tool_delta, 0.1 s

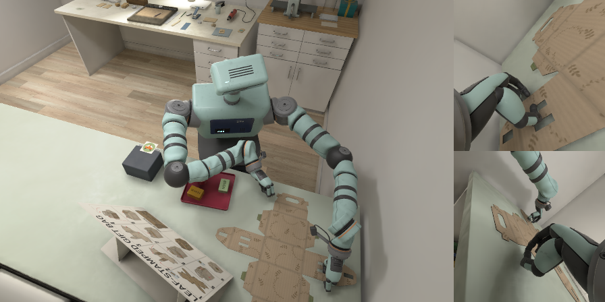R 180 857 503, 20 91 -36, 44 -42 -80, 0, tips 14 33 90, 17 42 91, 5 36 58. L 335 871 210, 3 100 -1, 19 1 98, 11, tips 15 -22 90, 14 -55 92, 5 -37 53. Base. Camera 872, 2 76 65, 100 -2 0

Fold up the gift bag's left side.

R500500500t500502499i500498499m500500500 L500518498500499494489t500493497i501508497m500499499 B500500500
